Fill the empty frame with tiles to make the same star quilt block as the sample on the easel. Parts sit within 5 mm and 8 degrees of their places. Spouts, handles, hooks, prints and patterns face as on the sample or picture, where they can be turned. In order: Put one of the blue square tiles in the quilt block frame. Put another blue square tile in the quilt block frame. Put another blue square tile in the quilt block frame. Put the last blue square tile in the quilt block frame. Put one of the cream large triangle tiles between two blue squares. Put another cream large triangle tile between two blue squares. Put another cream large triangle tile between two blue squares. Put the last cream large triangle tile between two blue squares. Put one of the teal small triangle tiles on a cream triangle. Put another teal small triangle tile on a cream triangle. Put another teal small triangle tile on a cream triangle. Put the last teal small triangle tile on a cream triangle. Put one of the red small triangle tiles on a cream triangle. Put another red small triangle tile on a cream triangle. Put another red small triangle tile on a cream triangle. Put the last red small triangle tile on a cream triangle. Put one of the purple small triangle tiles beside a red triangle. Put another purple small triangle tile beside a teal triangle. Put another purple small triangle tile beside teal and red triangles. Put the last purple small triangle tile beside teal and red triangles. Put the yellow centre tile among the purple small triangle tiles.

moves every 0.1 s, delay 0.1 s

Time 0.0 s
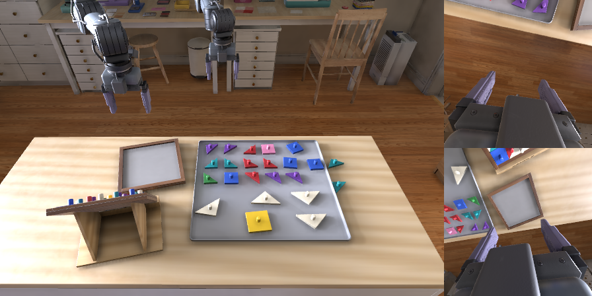C544 R432629426500600500400500501094e389587504 L501644500500600500400500501094e484598588

hold
B500500496
B501500484
B503500469
B504500455
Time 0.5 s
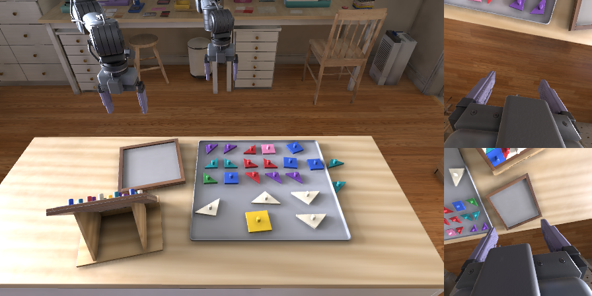C544 R423629425500600500400500507094e386587505 L497644494500600500400500507094e485598585

B504500444
B505500436
B505500432
B505500431
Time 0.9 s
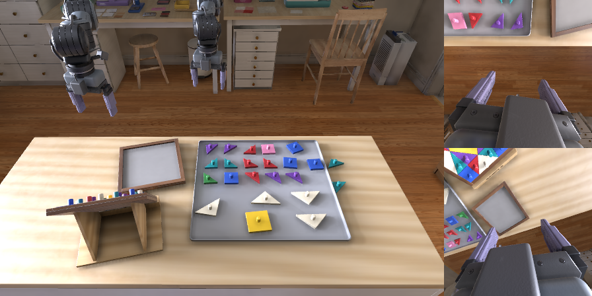C544 R396628426500600500404500527094e376587512 L482644479500600500404500527094e488598570

B505501434
B505501441
B504500450
B503500463
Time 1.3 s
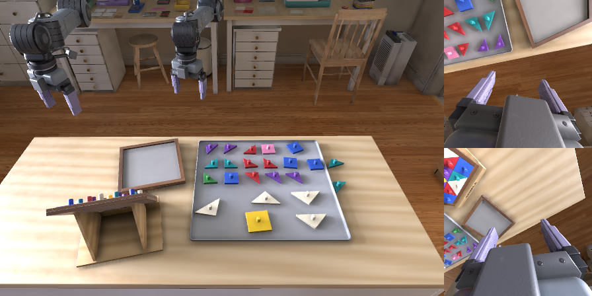C544 R373629431500600500410500543094e368587519 L467644468500600500410500543094e489598556

B502500477
hold
hold
hold
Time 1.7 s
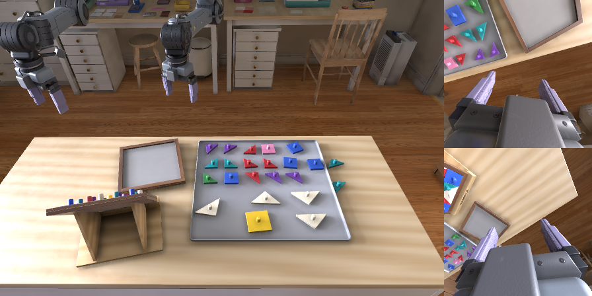C544 R370629432500600500411500546094e366587521 L465644467500600500411500546094e489598553

hold
hold
R499500500 L505500499500501500460
R498499500 L511501497500502500460
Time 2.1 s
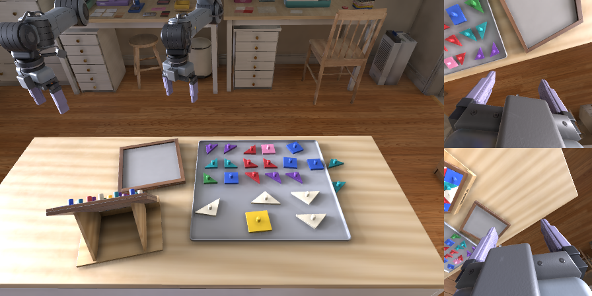C544 R369629432500600500411500546094e366587521 L466644467500600500411500546094e488598554

R496497500500501500500 L521502494500504500460
R494497500 L530503491500506500500
R492496500500502500500 L540504488500507500460
R491495499500502500500 L548505486500508499460
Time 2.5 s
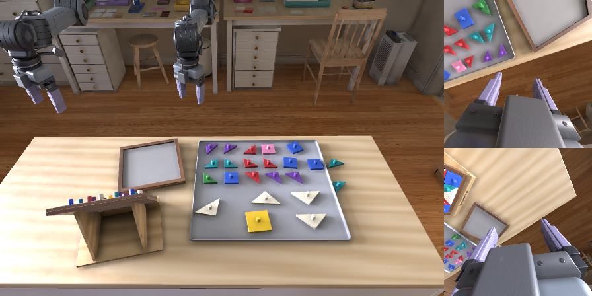C544 R367627432500600500412500547094e365587521 L479645463499600500415499553053e479600552

R491494499500502500500 L551505486500509499500
R491495500500502500500 L552505485500510499500
R491495500500502500500 L552505485500510499500
R491494500500502500500 L553504485500510499500
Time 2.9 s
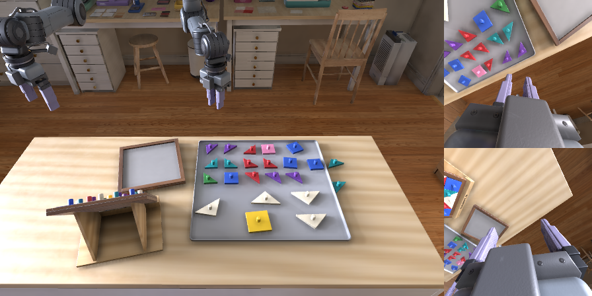C544 R362624432500600500414500550094e363587521 L504648455499600500425499567027e472604540

R490494500500502500500 L553504484500510499500
R490496500 L553504484500510499500
R490496500500502500500 L553504484500510499500
R491495500500502500500 L553504484499509499500
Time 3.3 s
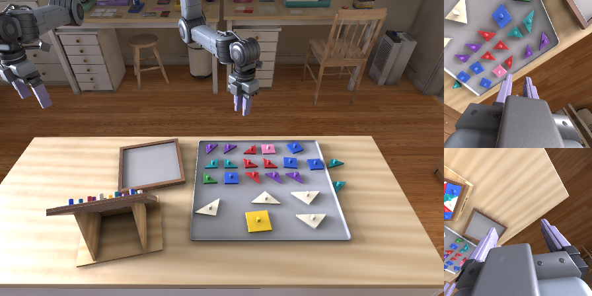C544 R358623432500600500415500553094e361586520 L524649449499600501435499576027e475606524

R491494501500502500500 L553504484499509499500
R491494501500502500500 L553504485500510499500
R491495500500502500500 L553504485500510499500
R490495500 L552504484500509499500
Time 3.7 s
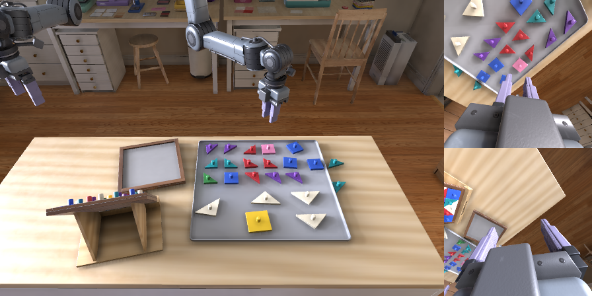C544 R354620432500600500417500555094e360586520 L550652442499600500448500586027e486605508

R490495501501502500500 L552504484500509499500
R491495501 L552504485500510500500
R491495501500502500500 L552504485499510500500
R491495501500502500500 L550504485499509499500
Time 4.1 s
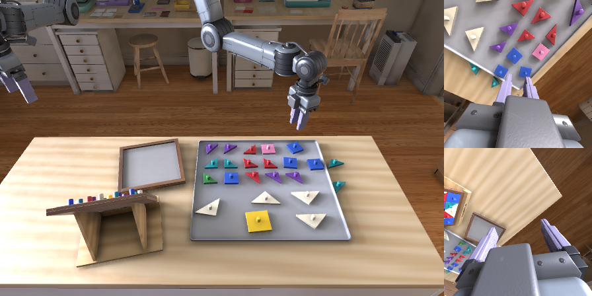C544 R349617433500600500418500558094e358585520 L573654435499600500462500592027e502598495

R492496501500502500500 L543503487500507499500
R493497500 L535502490500506499500
R495498501 L525501493500505499500
R497498501 L514501496
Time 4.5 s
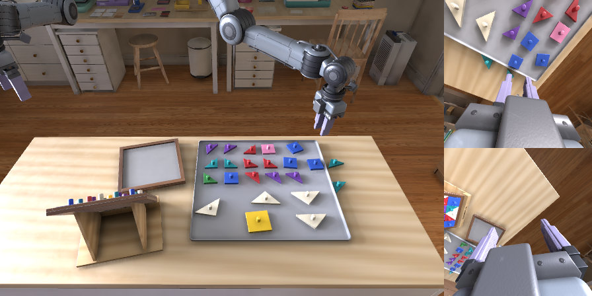C544 R347616433500600500419500559094e356585520 L586655431499600500470499595027e517588487

R499499500 L506500498
R500500500500501500500
R500500500
L500501500
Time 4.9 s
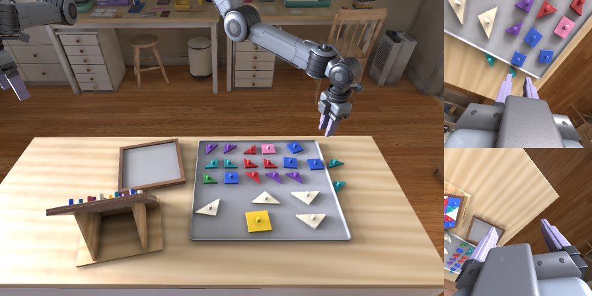C544 R347616433500600500420500559094e356585520 L587655430500600500470500595027e518587486

hold
hold
R500504500e500504500 L500503500e498505499
R500510500e500510500 L500510500500501500500e498511499
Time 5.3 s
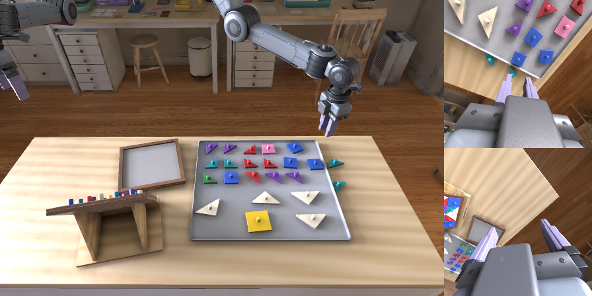C544 R347617433500600500420500559094e356586520 L588656430500600500470500595027e518587486

R500517500e500517500 L499517500e499518500
R500523500e500521500 L500522500e500521500
R500527500e500522501 L501527501e501521500
R500525500e500521501 L501526500e501520500
